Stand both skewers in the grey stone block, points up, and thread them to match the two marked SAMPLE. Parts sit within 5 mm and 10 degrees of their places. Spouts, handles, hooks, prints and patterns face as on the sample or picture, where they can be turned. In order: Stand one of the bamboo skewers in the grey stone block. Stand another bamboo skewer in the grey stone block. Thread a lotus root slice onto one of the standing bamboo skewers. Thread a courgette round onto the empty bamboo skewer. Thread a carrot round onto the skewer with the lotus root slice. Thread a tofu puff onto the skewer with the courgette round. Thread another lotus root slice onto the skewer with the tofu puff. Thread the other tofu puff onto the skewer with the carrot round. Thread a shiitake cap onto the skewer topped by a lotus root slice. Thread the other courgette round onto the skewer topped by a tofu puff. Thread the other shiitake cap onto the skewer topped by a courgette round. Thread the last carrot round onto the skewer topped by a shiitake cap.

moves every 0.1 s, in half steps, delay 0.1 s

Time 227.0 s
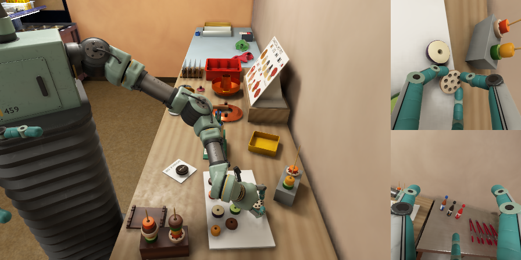C536 R426569320598507481480514403142t500418647i571541647m429541647e333624324 L556685398560572535563431535033t500517642i527491645m473492644e501613439

L511408516500526502500e531440559
L516400521499534504500
L519400526499540506500
L523402529499544506500
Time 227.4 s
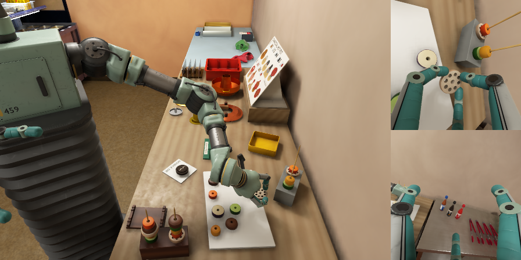C536 R426569321598507481480514403142t500418647i571541647m429541647e333624324 L558672399563573527567431528033t500517642i527491645m473492644e506605448

L523406529499546506500
L525406529499546506500
L525406527501546506500
L527406528501546506500
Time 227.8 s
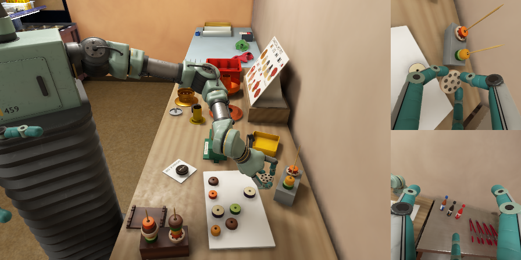C536 R426569321598507481480514403142t500418647i571541647m429541647e333624324 L562658403565575511574434511033t500517642i527491645m473492644e509592462

L527406528499546506500
L527408528499546506500
L528418526499544506500m517502494
L530432522499540506500
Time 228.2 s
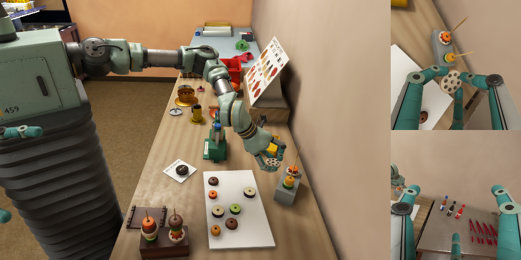C536 R426569321598507481480514403142t500418647i571541647m429541647e333624324 L567644407563577495577437492033t500517642i527491645m473492644e508580475

L536458513499532504500
L540482506499524504500
L529498499
hold
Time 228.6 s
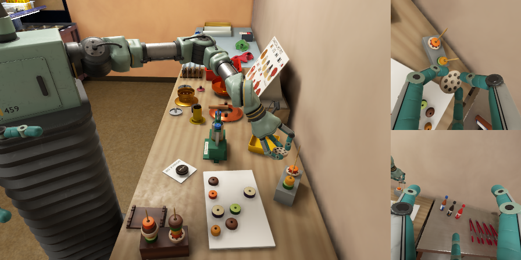C536 R426569321598507481480514403142t500418647i571541647m429541647e333624324 L572636409559579483576439478033t500517642i527491645m473492644e507574481

hold
L498496502
hold
hold
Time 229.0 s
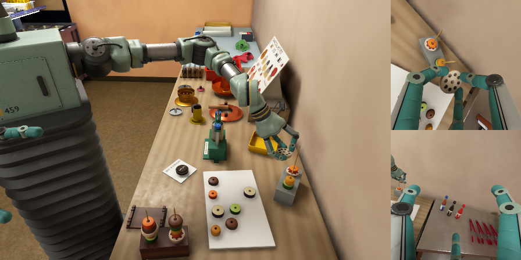C536 R426569320598507481480514403142t500418647i571541647m429541647e332624324 L575636409558579481576439475033t500517642i527491645m473492644e507574481

hold
hold
hold
hold
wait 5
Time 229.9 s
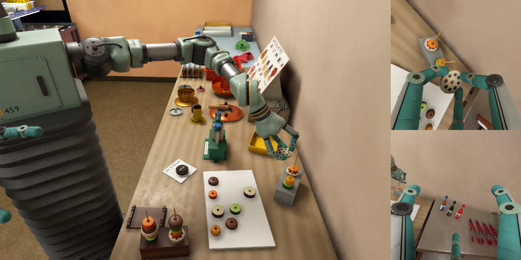C536 R426569321598507481480514403142t500418647i571541647m429541647e332624324 L575636409558579481576439475033t500517642i527491645m473492644e507574481

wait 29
L512496502
L526496503
L540498504
L546500505
L546502505
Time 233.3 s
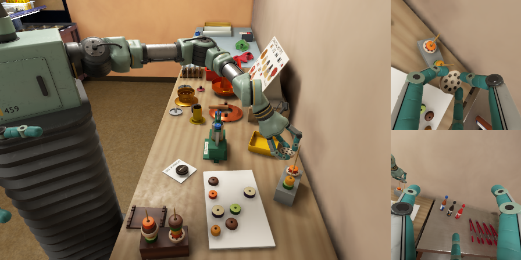C536 R426569321598507481480514403142t500418647i571541647m429541647e332624324 L578636409558579481576439475033t500517642i527491645m473492644e507575479

L542506504
L532512502
L520518502
L508518502
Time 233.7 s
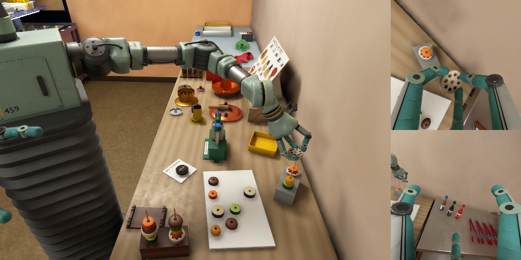C536 R426569321598507481480514403142t500418647i571541647m429541647e333624324 L585638410558580481576439475033t500517642i527491645m473492644e508578476

L500518502
L496516501
L496516501
L498514502
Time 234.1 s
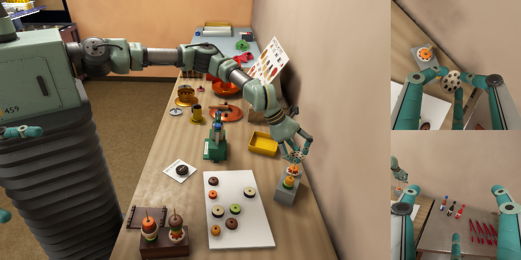C536 R426569321598507481480514403142t500418647i571541647m429541647e332624324 L587641410558579481576439475033t500517642i527491645m473492644e508580474

L498514502
L498514502m517501495
hold
hold
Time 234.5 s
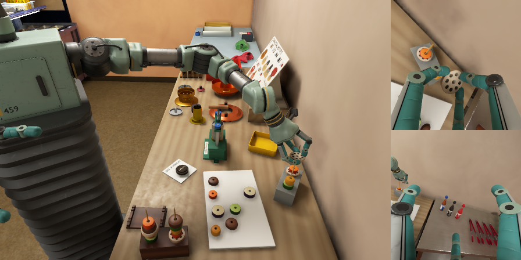C536 R426569321598507481480514403142t500418647i571541647m429541647e333624324 L587643410558579481575439476032t500517642i526494644m473494643e508580474

hold
hold
hold
hold
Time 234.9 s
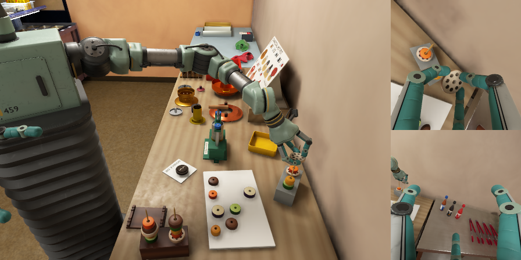C536 R426569321598507481480514403142t500418647i571541647m429541647e333624324 L587643410558579481575439476032t500517642i526495644m473495643e508581474

hold
hold
hold
hold
hold
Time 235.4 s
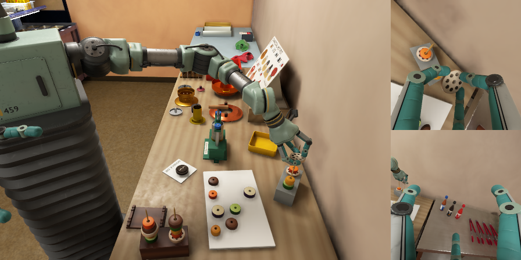C536 R426569321598507481480514403142t500418647i571541647m429541647e333624324 L587643410558579481575439476032t500517642i526495644m473495643e508581474

Lt500496498i479502493m521502493
L496504501t500495498i478503492m522502492
L496506501t500495498m523502492
L496508501t500498499
L496508501502500498500i478502492
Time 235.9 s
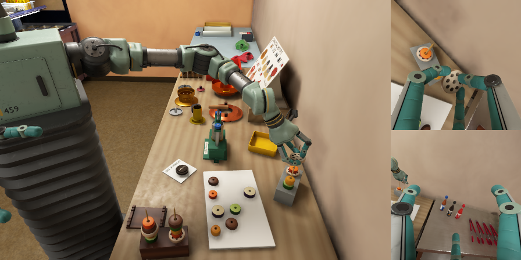C536 R426569321598507481480514403142t500418647i571541647m429541647e333624324 L587644410558579481575439476028t500512640i526496643m474496643e508581474

L498510502m522501492
L498510502
L498510502
L498512502
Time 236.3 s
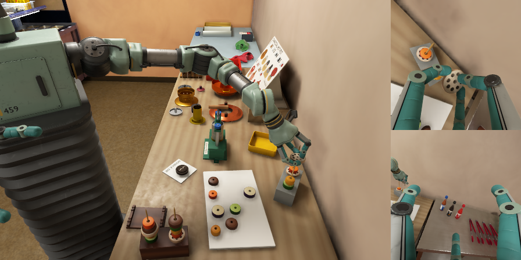C536 R426569321598507481480514403142t500418647i571541647m429541647e333624324 L587644409559579481575438475027t500512640i526497643m474498643e508581474

hold
L497512504500500498500
L495514503
hold
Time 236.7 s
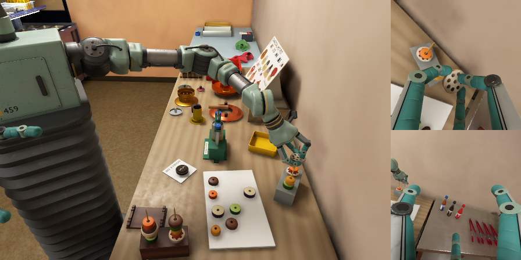C536 R426569321598507481480514403142t500418647i571541647m429541647e333624324 L587645409559578481574438475027t500512640i526498643m474498642e508581473

L496514501502500500500
L498516502
L498516502
L498518502502500500500
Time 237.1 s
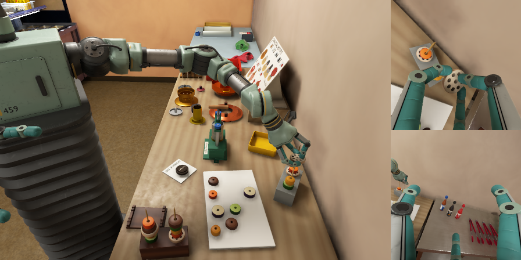C536 R426569321598507481480514403142t500418647i571541647m429541647e333624324 L586645410560578481574437476027t500513640i526498642m474499642e508581474

hold
L496520501
L496522501m521498494
hold
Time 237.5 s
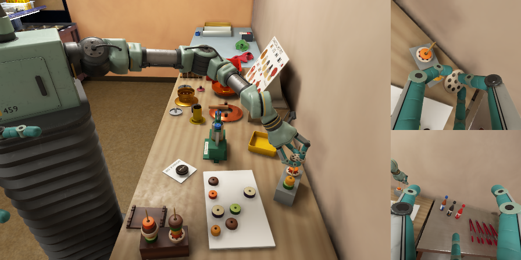C536 R426569320598507481480514403142t500418647i571541647m429541647e333624324 L586645410561577482574437476028t500513640i526499642m474499642e508582474

L498524502
L498524502504502501500
L498526502
L496526501
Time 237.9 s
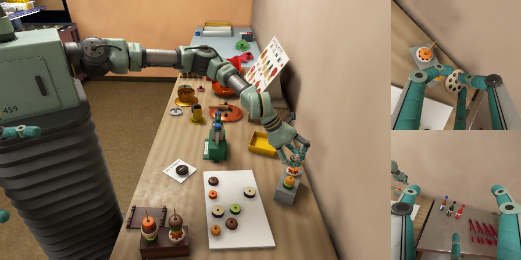C536 R426569320598507481480514403142t500418647i571541647m429541647e333624324 L586646409561577482573436475028t500514640i526500642m474501642e508582474

L496528501
L496528501502500502500
hold
L500500502
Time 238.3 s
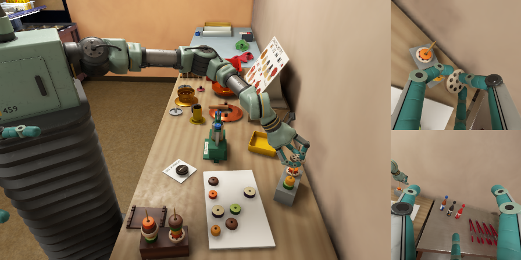C536 R426569320598507481480514403142t500418647i571541647m429541647e333624324 L586646409562577482573436475028t500515640i526501641m474502641e508582473

L502498502502500502500
L502498502
hold
hold
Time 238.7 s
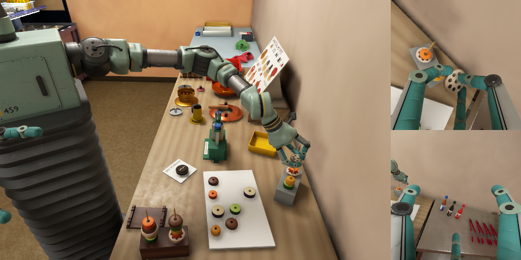C536 R426569320598507481480514403142t500418647i571541647m429541647e333624324 L587646409561577482573437475027t500513640i525500642m474500642e508582474

hold
L495504503m522498493
L495508503
L496512501
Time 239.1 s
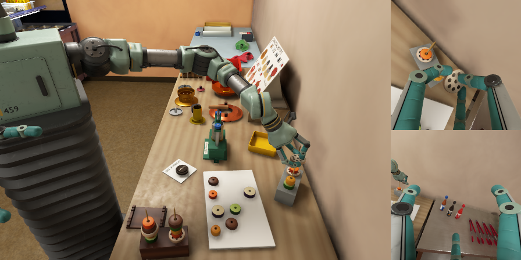C536 R426569321598507481480514403142t500418647i571541647m429541647e333624324 L587646410561577482573437475027t500513640i525499642m474500642e508582474

L496516501
L496518501
L495522503502500502500
L495524503
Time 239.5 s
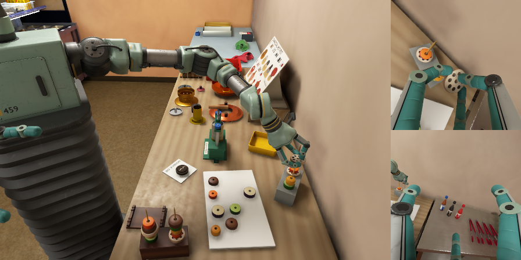C536 R426569321598507481480514403142t500418647i571541647m429541647e333624324 L587646410561577482573436475027t500513640i526499642m474500642e508582474

L495528503504500503500
L495532503m521497493
L495534503506500503500m522497493
L495538503
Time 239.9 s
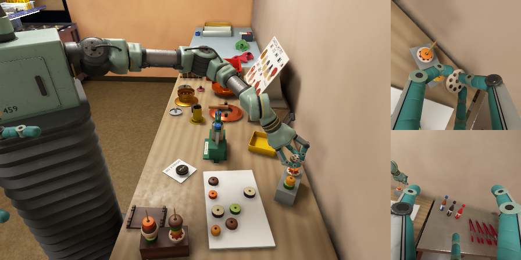C536 R426569320598507481480514403142t500418647i571541647m429541647e333624324 L586647410562577482573436475028t500514640i526501642m474502641e508582473

L496540501507500503500i479496494
L496542501m521495495
L496544501509502504500
L496544501
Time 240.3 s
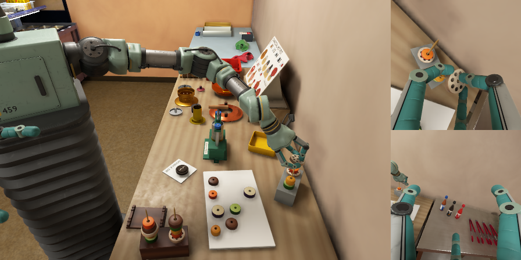C536 R425569320598507481480514403142t500418647i571541647m429541647e333624324 L586648410562577484572436474029t500515640i526503641m474503641e508583473

L495546503509502506500
L495544503509500506500
L495546503509500506500
L498546502509500504500
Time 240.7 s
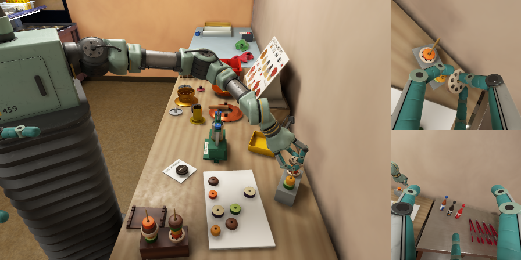C536 R425569320598507481480514403142t500418647i571541647m429541647e333624324 L586650410561578486573437472029t500515640i526503641m474503641e509584471

L497546504
L497546504507500503500
L497548504507500505500
L499548504509500506500
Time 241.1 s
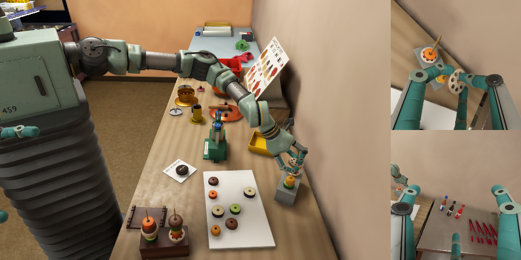C536 R425569320598507481480514403142t500418647i571541647m429541647e333624324 L586652410562578488573438470029t500515640i526503641m474504640e509586470

L499550504
L499550504509502506500
L497550504
L497550504
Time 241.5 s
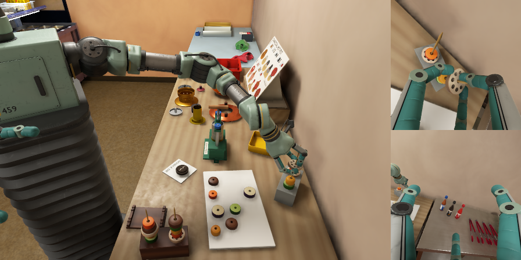C536 R425569320598507481480514403142t500418647i571541647m429541647e333624324 L586654410561578490573439469029t500516641i526502641m474504640e509587468

L499550506506500503500
L499552506
L499550506
L499548506505500505500
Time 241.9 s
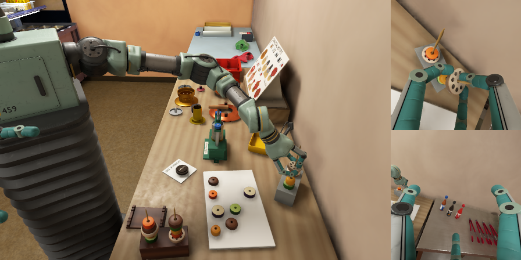C536 R425569320598507481480514403142t500418647i571541647m429541647e333624324 L586656410562578491573439468030t500516641i526502641m474504640e509588468

hold
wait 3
L499540506
L499544506507502505500
L498546508
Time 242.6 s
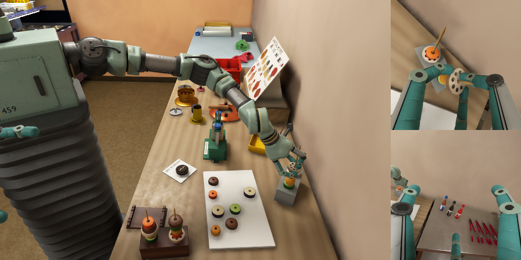C536 R425569320598507481480514403142t500418647i571541647m429541647e333624324 L586657410562578492573439468030t500516641i526502641m474505640e509589467

L498550508509502506500
L498554510509500506500
L500558510511500506500
L500556510
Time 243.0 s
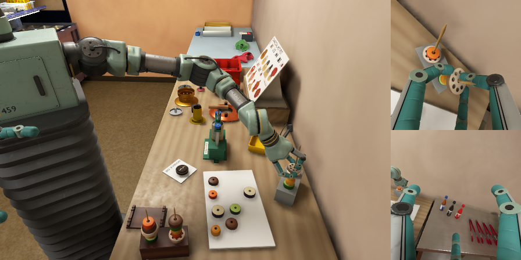C536 R425569320598507481480514403142t500418647i571541647m429541647e333624324 L585659410562578493573440467030t500517641i526502641m474506640e509589466

L498554510509500504500
L498552508
L497550507
L498550508
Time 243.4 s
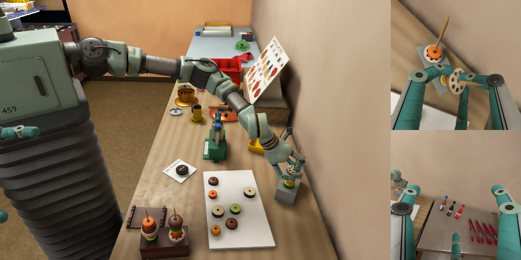C536 R425569320598507481480514403142t500418647i571541647m429541647e333624324 L586661411562578495573440466030t500517641i526502641m474506640e509591465

L498550508
L498550508
L497550507
L497550506
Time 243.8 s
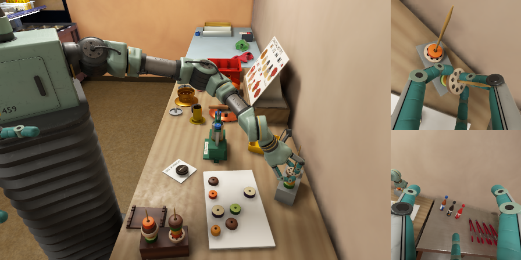C536 R425569320598507481480514403142t500418647i571541647m429541647e333624324 L586664411562578495573440466030t500517641i526501641m474506640e508592464

L497550506
L497550506
L497550507
L498548508
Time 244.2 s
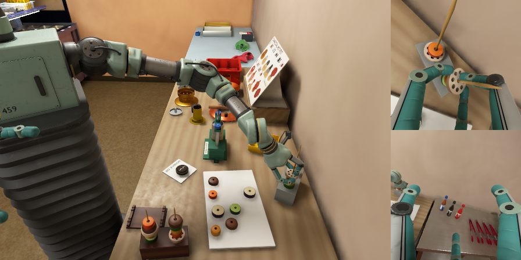C536 R425569320598507481480514403142t500418647i571541647m429541647e333624324 L586666411562578495573440466030t500517641i526502641m474506640e508593464

L499548506
L499546506
L497546506
hold
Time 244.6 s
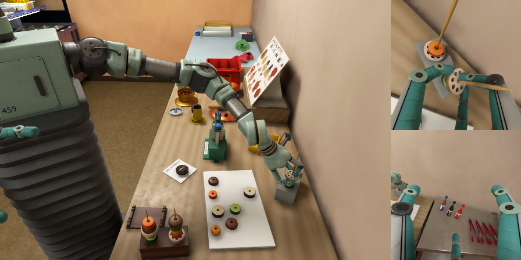C536 R425569320598507481480514403142t500418647i571541647m429541647e333624324 L586668411562578495573440466030t500517641i526501641m474505640e508594463

hold
hold
L497546506503502507500
L497546506501502504500
hold
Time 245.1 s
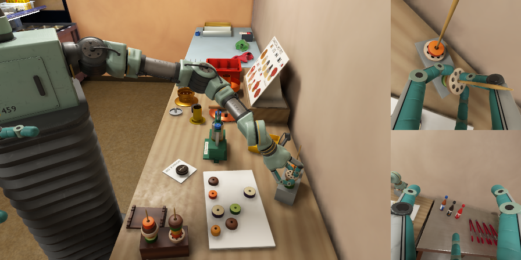C536 R425569320598507481480514403142t500418647i571541647m429541647e333624324 L586668411563578495572440466030t500517641i526502641m474506640e508595463

L497546506499502504500
L497548506499502504500
L497548506499502504500
L497548506500502502500
